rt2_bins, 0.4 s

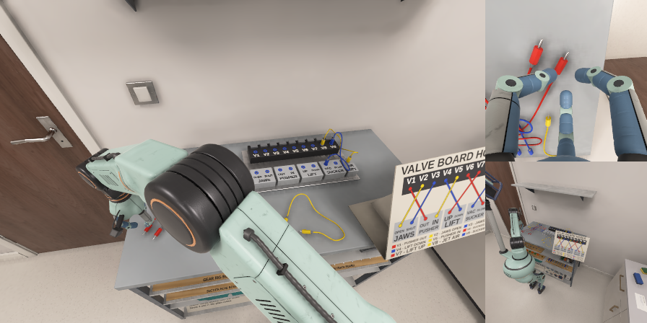R 395 488 909, 1 0 -100, 52 85 1, 28, tips 0 -22 147, 19 11 147, -19 11 147. Base. Camera 52 201 1523, 67 -7 -74, -10 -99 0

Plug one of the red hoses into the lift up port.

0 125 125 113 128 128 132 216 128 128 128 127 127 128 129 128 128 128 128 128
